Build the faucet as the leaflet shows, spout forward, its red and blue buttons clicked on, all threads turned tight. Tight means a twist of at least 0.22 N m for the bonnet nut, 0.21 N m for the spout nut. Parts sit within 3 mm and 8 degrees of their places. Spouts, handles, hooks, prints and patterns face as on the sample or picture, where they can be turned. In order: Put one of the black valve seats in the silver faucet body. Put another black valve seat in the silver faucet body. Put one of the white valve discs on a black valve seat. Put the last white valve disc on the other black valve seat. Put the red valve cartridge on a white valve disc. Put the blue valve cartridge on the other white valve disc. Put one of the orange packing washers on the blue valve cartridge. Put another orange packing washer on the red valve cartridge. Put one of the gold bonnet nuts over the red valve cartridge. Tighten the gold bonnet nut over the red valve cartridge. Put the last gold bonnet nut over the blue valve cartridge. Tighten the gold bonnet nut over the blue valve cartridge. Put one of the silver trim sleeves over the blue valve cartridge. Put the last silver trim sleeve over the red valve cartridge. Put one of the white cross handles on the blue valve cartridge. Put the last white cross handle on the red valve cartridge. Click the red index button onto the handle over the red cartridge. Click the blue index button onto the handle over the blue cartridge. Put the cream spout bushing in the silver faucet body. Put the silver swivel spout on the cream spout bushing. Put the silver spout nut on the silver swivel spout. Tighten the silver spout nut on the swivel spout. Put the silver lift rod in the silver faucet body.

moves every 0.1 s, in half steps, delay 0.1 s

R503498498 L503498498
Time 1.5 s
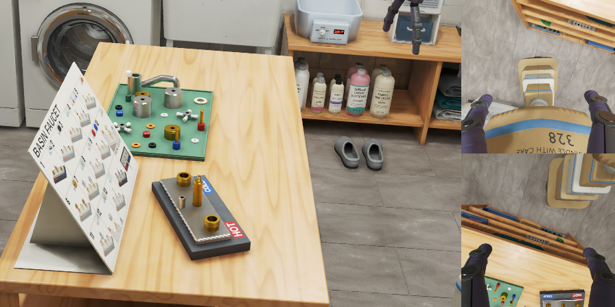C529 R614652680500600500530500405126t500426646i500574647e659585714 L639646598500600500470500595126t500575646i500426647e688584565

R503504498 L503504498e504504499
R503516498e497520500 L503518498e511512492
R503532498e497534500 L503532498e514524489
R503538498e499540498 L503540498e513532490
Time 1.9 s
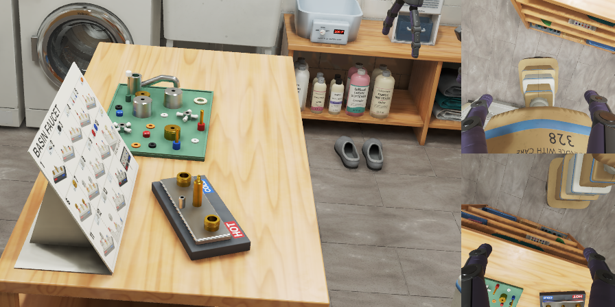C529 R614657680500600500530500405126t500426646i500574647e659589714 L639651598500600499470501595126t500575646i500426647e690587563

R503536500e500540497 L504536499e514534495
R504522499e500528497 L504522499e510522497
R504506499 Le508508497
hold
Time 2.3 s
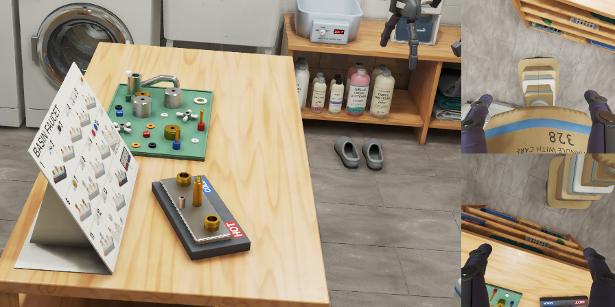C529 R614662680500600500530500405126t500426646i500574647e659595714 L639656598500600499470500595126t500575646i500426647e693591562

hold
hold
hold
B500498503
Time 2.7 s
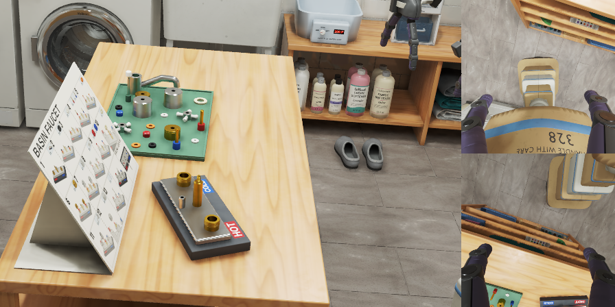C529 R614662680500600500530500405126t500426646i500574647e659594714 L639656598500600500470500595126t500575646i500426647e693591562

B500495510
B499491519
L503498500 B499486527
B499482535
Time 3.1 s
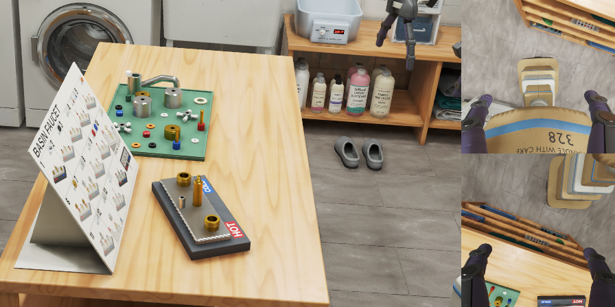C529 R609662679500600500536500407126t500426646i500574647e654594715 L639656598500600500464500593126t500575646i500426647e695591565

B498478543
B498475550
B499472556
B499468562
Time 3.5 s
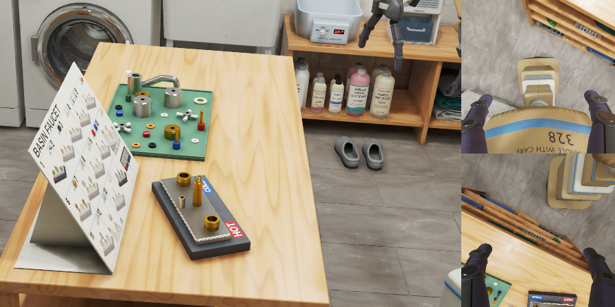C529 R598662674500600500550500414126t500426646i500574647e637594716 L640656598500600500449500586126t500575646i500426647e700591574

B499465568
B499463572
B499461578
B498460580
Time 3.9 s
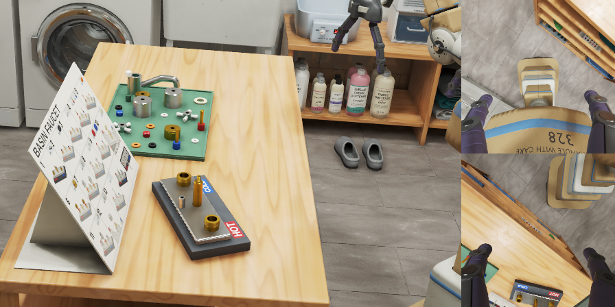C529 R583662663500600500568500427126t500426646i500574647e612594714 L641656599500600500432500573126t500575646i500426647e704591588

B498458583
B499458582
B499457583
B499457583
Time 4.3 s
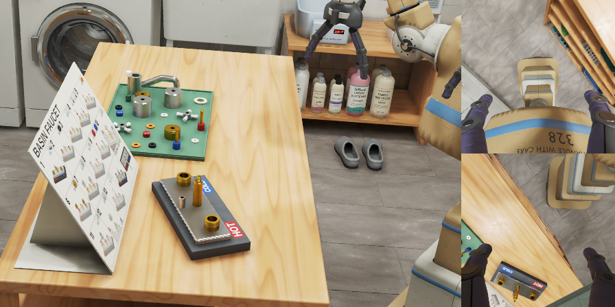C529 R569662649500600500584500446126t500426646i500574647e586594705 L641656601500600500416500554126t500575646i500426647e706591606

B499458582
B499460579
B499462574
B499463573
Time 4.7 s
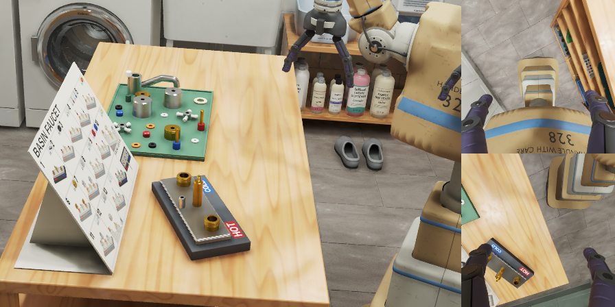C529 R561662634500600500593500464126t500426646i500574647e563594690 L641656602500600500407500535126t500575646i500426647e703591622

B499466567
B499469561
B499472555
B498475549
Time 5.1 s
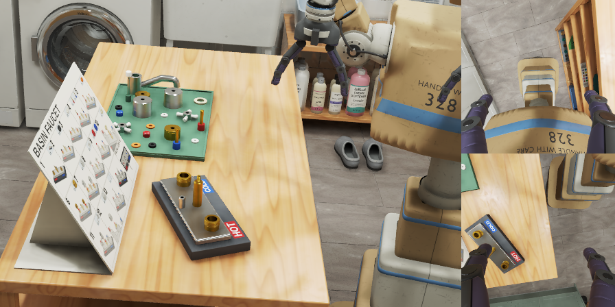C529 R556662619500600500598500482126t500426646i500574647e548594675 L641656603500600500402500517126t500575646i500426647e698591634

B498480540
B499484532
B499488524
B499492517
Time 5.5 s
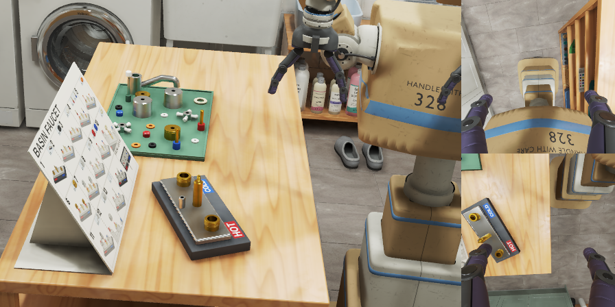C529 R555662611500600500600500493126t500426646i500574647e541594666 L641656603500600500400500507126t500575646i500426647e695591641

B500496507
hold
hold
hold
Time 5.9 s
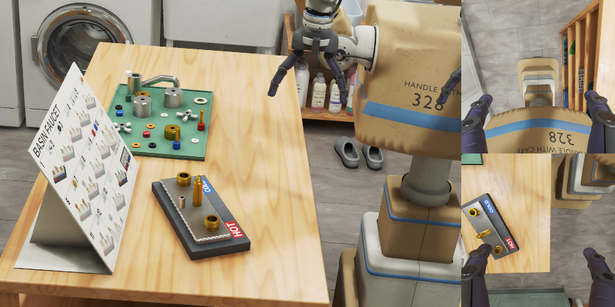C529 R555662610500600500600500494126t500426646i500574647e540594664 L641656603500600500400500506126t500575646i500426647e694591641

hold
hold
hold
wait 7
R497498500500498497500
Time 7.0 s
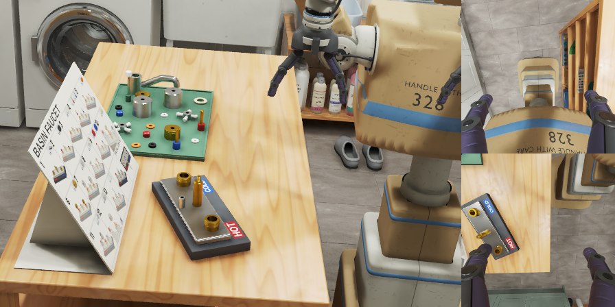C529 R555662610500600500600500494126t500426646i500574647e540594664 L641656603500600500400500506126t500575646i500426647e694591641

R490500497499494496500
R484502495500490493500e494502502
R477504493498488491500e496502505
R469506489496486488500e492506506
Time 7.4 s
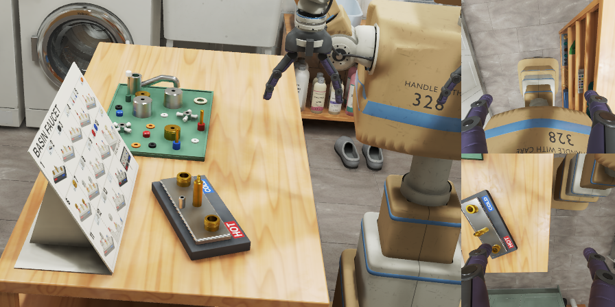C529 R550663608507600500600493501126t500426646i500574647e539595665 L641656603500600500400500506126t500575646i500426647e694591641

R459508489495482486500e488508507
R447508490491480484500e484508509
R437510493488478487500e483510510
R424514495484476489500e481512512
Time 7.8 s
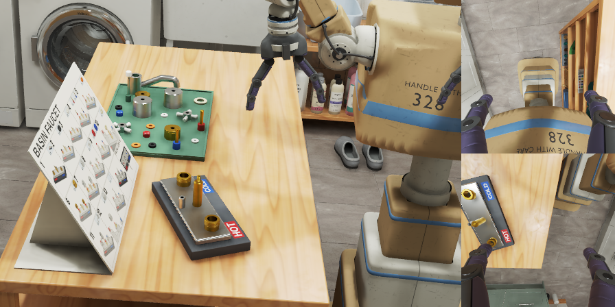C529 R538666606519598495597482518126t500426646i500574647e535597667 L641656603500600500400500506126t500575646i500426647e694591641

R411516502481474492500e480514513
R397520513478472494500e479516516
R389524526476472498500e479516518
R382526539475470504500e480516520
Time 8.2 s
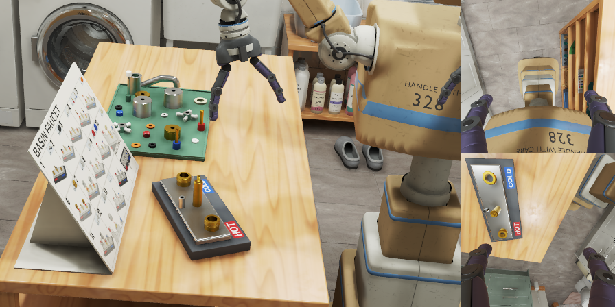C529 R518670607525596485591482538126t500426646i500574647e531600671 L641656603500600500400500506126t500575646i500426647e694591641

R375530557476468511500
R372532577476468515500
R376532594480468520500
R381532611485466524500
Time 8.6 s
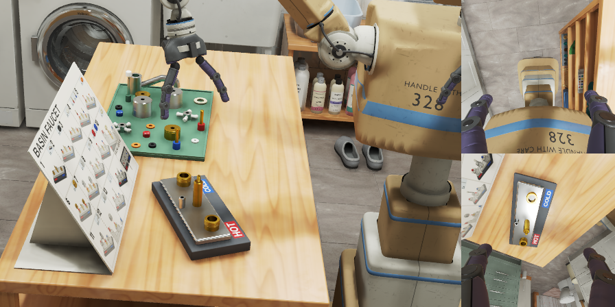C529 R490678622522594475580497560126t500426646i500574647e526605677 L641656603500600500400500506126t500575646i500426647e694591641

R391532625491462527500
R403530636496462528500
R417526646501460527500
R432522649505460526500
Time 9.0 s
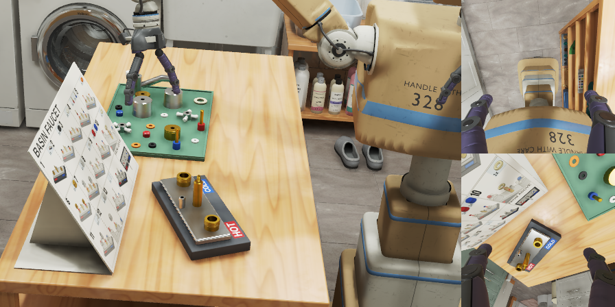C529 R466685655511596476554515583126t500426646i500574647e523609682 L641656603500600500400500506126t500575646i500426647e694591641

R447516648509460526500
R462508642514460522500
R474504638516460518500
R483500626517462512500
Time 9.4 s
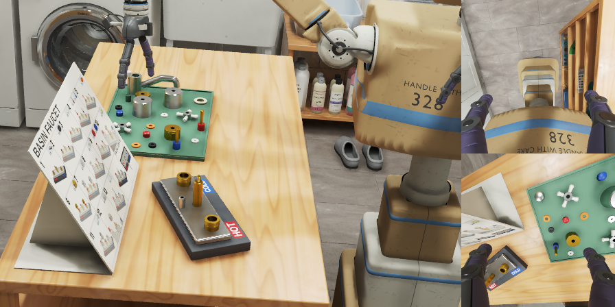C529 R458688682504599485529514595126t500426646i500574647e522612687 L641656603500600500400500506126t500575646i500426647e694591641

R491496610517466510500
R498494594516470508500
R500492580514474505500
R503492563512478503500
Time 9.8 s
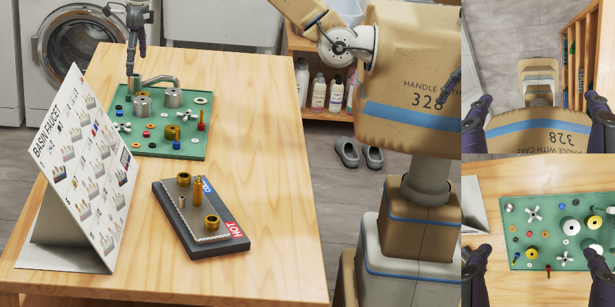C529 R456687703501600496506504600126t500426646i500574647e521614689 L641656603500600500400500506126t500575646i500426647e694591641

R504494545510484503500
R505494526506492501500
R504496512
R504498505
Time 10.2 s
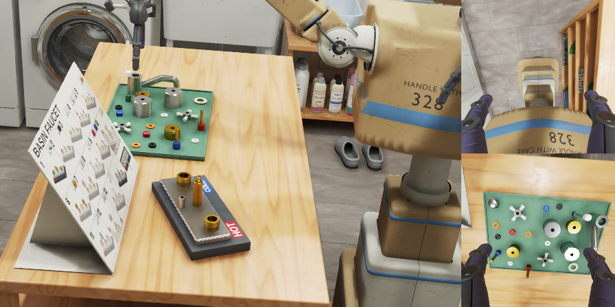C529 R457687709500600500498500600126t500426646i500574647e521614690 L641656603500600500400500506126t500575646i500426647e694591641

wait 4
R503496500
R504494502
hold
hold
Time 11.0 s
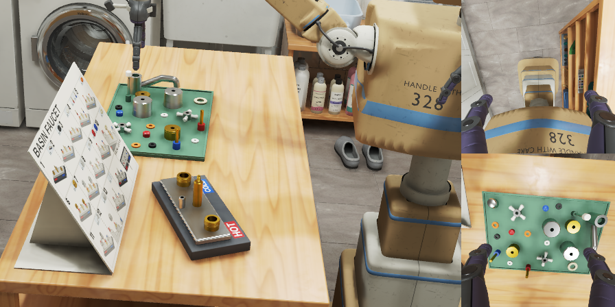C529 R457686709500600500499500600126t500426646i500574647e521614690 L641656603500600500400500506126t500575646i500426647e694591641

hold
R505500496500506500500t500508500i500492500
R507502492500514500500t500512500i500488500
R510506487500524500500t500511500i500489500
R512508483498530501500t500509499i500490499
